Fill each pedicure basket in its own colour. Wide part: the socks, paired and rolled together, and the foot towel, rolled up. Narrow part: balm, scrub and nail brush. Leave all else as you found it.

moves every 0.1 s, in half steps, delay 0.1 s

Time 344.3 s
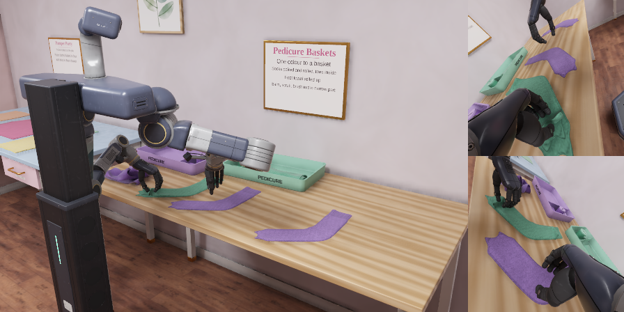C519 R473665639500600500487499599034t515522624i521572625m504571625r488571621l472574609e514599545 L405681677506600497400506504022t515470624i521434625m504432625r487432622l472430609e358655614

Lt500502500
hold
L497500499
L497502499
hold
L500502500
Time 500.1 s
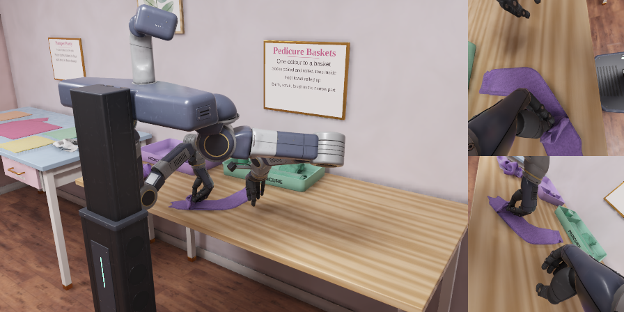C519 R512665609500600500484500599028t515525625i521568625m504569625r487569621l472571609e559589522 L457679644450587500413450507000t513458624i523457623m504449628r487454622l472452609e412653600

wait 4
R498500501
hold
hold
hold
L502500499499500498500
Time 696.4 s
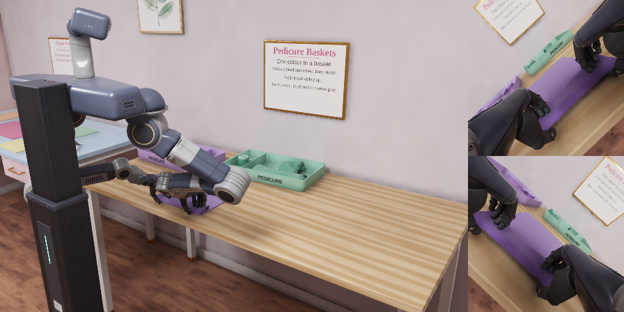C519 R454681630514596523545473585030t515524624i521569626m504569625r488569622l473572609e495623546 L422682655519597518428526436030t515476624i521431625m504431625r488430622l473429610e322647597

L498504501m501500500
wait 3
R498502501
hold
L500504500
Rt501500500 Lt499500501
hold
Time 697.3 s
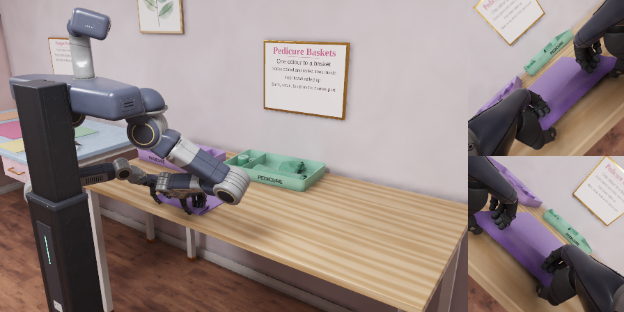C519 R454682630514596523545473585030t514524624i521569626m504569625r488569622l473572609e495623546 L423682655519597518428526436030t515476624i521431625m504431625r488430622l473429610e322647598

L497506499m499500500
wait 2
Lt500501500
R500500500t501504500i500494500m500495500r500495500l500495500 L499506503t500494500i500505500m500505500r500505500l500504500
R501500502
R501502504t500504500i500494500m500495500r500495500l500495500 L499504504t500494500i500505500m500505500r500505500l500504500
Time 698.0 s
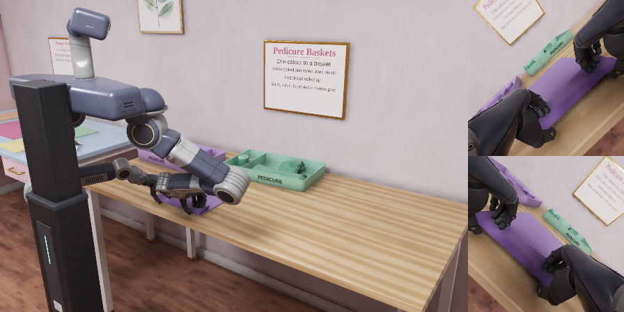C519 R454682630514596523544473585029t515525624i521568626m504569625r488569622l473571609e495623546 L423682655519597518428526436028t515475625i521431625m503431625r488431622l473429610e322647598

R501500504t500504501i500493500m500495500r500495500l500495500 L501504504t500494500i500506500m500505500r500505500l500506500
R501500502i500493500m500495500r500495500l500495500 Lt500494500i500505500m500505500r500505500
R501500502t500504500i500493499m500495500r500495500l500495500 L499502503i500505500m500505500r500505500l500506499
R501500502498500501500t500506499i500492499m500494499r500495500l500495500 L499504503t500494500i500506500m500506500r500505500l500506499
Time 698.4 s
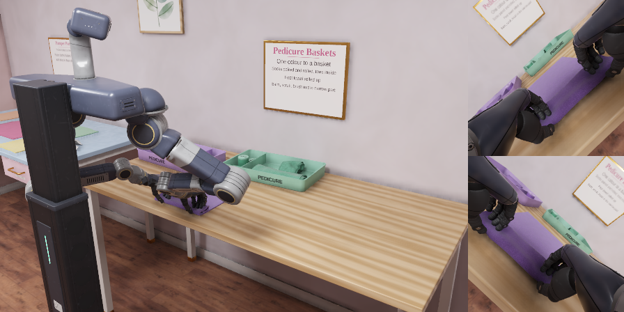C519 R455682631514596523545473585017t515530625i521561626m504562626r488562622l472564609e495623546 L423682655519597518428526436014t515467625i521438626m504438626r488438622l473436610e323647598

R500502500t500507499i500492499m500494499r500495500l500495500 L499506503t500493500i500507500m500506500r500505500l500506500
R500502500m500494500r500495500l500495500 L499506504t500492499i500507499m500506499r500506500
R503502501t500505500i500492499m500495500r500494500l500495500 Lt500491499i500508499m501507499r500506500l500505500
Rt499506500i500497499m500494500r500494500l500495500 L497506503501498502500t500495498i500508499m501507499r500506500l500506500
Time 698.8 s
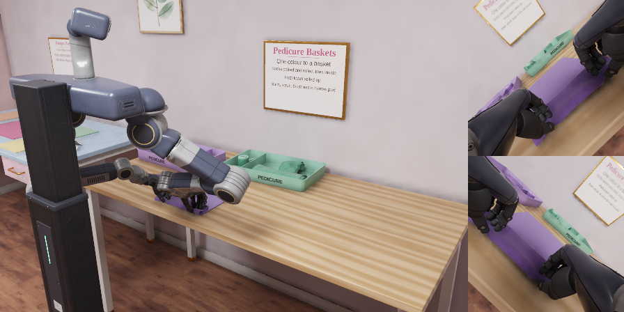C519 R455682631513596523545474586008t516533625i521556626m504557626r487556622l472558609e495623547 L424682656519596518428527436007t515464626i521443626m503442626r488444622l472443609e324648599

Rt499502499m500493499r500494500l500495500 Lm500502499r500506500
R500502500i499499499m500493499r500494499l500495500 L496506501t500485495i499508497m500505497r500505499l500504500
Ri500501499l501496500 Lt501478492i499511495m500507496l500503500
R499502498t500516496i499493497m501496497 Lt502472489i499513494m501509496
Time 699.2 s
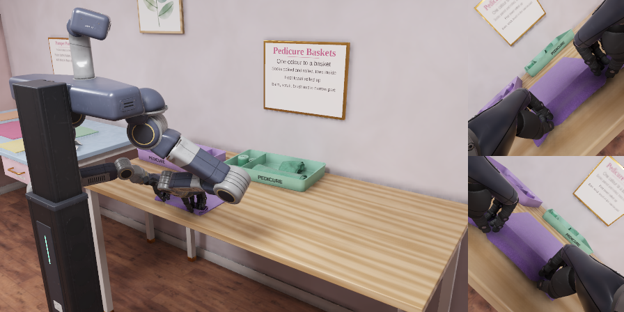C519 R455681632513596523544474586006t516531625i521552626m503553627r487550622l472552609e495623547 L424682657519596519428527436001t515461625i521447626m504443626r487450622l472449609e324648599

Rt501524493i499489496m501495497 Li499511495r500501500
Rt502531489i499486494m501493496l500499500 Lt503481492
Rt502529489
Lm500505498
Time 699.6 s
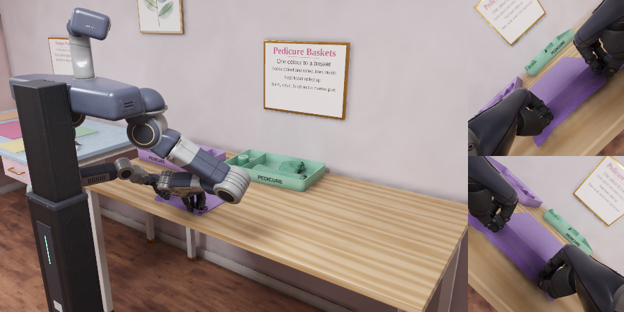C519 R455681632513597522544474586002t516534625i522551626m504552626r487548622l473549609e495623547 L424682657519596519428527436000t513450622i522448626m504447624r487452622l472451609e324648599

Rt501527489 Lt504484492
hold
hold
L497490497501500497500
L494484494503500497500
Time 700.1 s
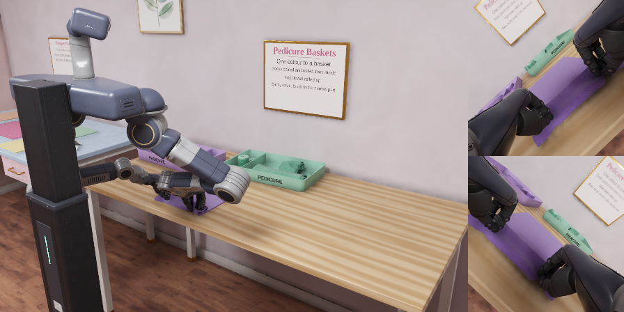C519 R455681632513597523544474586000t517536625i526549625m504552626r487548621l472549609e495623547 L424682657519596519428527436000t513450622i522448626m504447625r487452622l472451609e324648599

L494488494
hold
hold
L500500500
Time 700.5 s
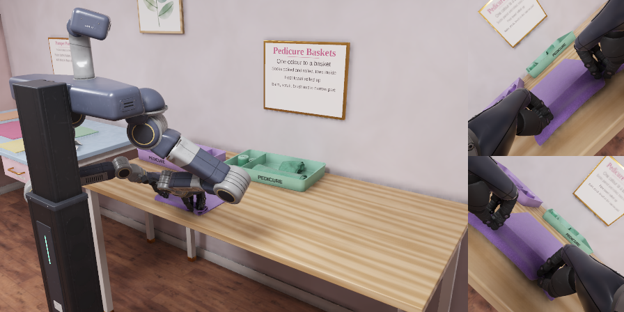C519 R455681632513597522545474586000t516536625i526549625m504552626r487548621l472549609e495623547 L423680656520596520428528436000t513450622i522448626m504447625r487452622l472451609e323647598

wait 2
L497496497503500497500t504488494i498510496m500503498r500498500l500498500
L494492494508500493500t503502499i499499499m500496499r500492500l499493501
L493490492510500493500t502519502i499491499m500488501r499480502l499482501
L493490490508500493500t502523502i500486500m500490500r500484501l500479500
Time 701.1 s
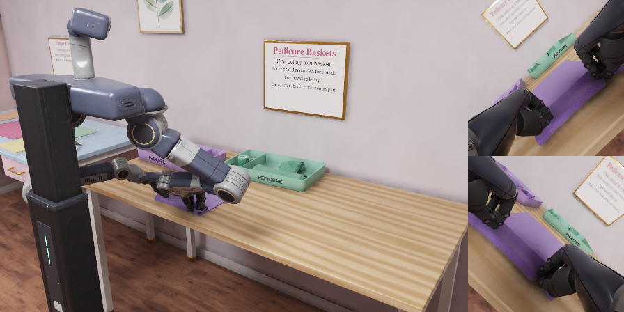C519 R455681632513597522545474586000t516536625i526549625m504552626r487548621l472549609e495623547 L423679656522595523429532437000t513451622i521446626m504446625r487450622l472449610e321646596

L493490492508500493500t502521503i500487500m500489501r501491499l501486499
L495492491508500493500m500494500r501495498
Lr500496499
L497498499
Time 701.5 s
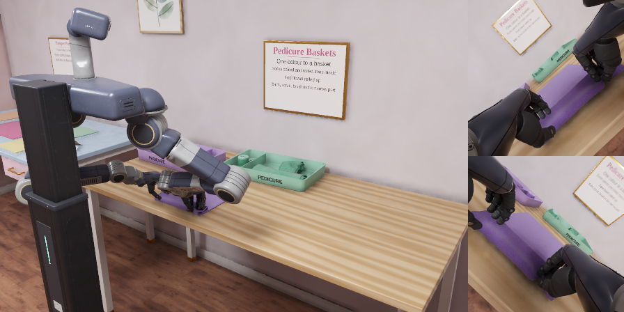C519 R455681632513597522545474586000t516536625i526549625m504552626r487548621l472549609e495623547 L422677654526592528431538439023t515472624i521434625m504435625r488435622l472430610e318643592

hold
hold
hold
L499508498t500501500i500499500m500499500r500499500l500499500
L497516499
